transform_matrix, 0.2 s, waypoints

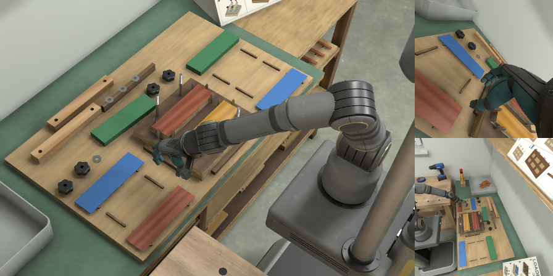R 427 251 101, 1 0 -100, 100 -1 1, 46, tips 12 10 105, 18 69 105, 4 69 105. Base. Camera -124 963 1326, 34 -53 -78, -80 -59 6
matrix: 0.009 1.000 0.011 0.427 1.000 -0.009 -0.004 0.251 -0.004 0.011 -1.000 0.101; gripper: 0.046; thumb: 0.012 0.010 0.105; index: 0.018 0.069 0.105; middle: 0.004 0.069 0.105
base: 0.000 0.000 0.000

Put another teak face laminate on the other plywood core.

matrix: 0.001 1.000 0.001 0.393 1.000 -0.001 0.002 0.312 0.002 0.001 -1.000 0.079; gripper: 0.047; thumb: 0.013 0.009 0.105
